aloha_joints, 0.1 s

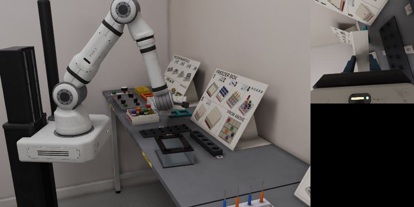R joints -1 32 133 85 70 -72, 440 213 993, 0 94 -35, -4 -34 -94, 41. Torso joints 530. Base. Camera 554 -1178 1410, -12 95 -28, 99 12 -3
[-0.010, 0.566, 2.314, 1.490, 1.227, -1.250, 0.37, 0.530, 0.000, 0.000, 0.000]

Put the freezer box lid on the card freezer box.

[-0.146, 0.552, 2.316, 1.464, 1.199, -1.212, 0.31, 0.530, 0.000, 0.000, 0.000]
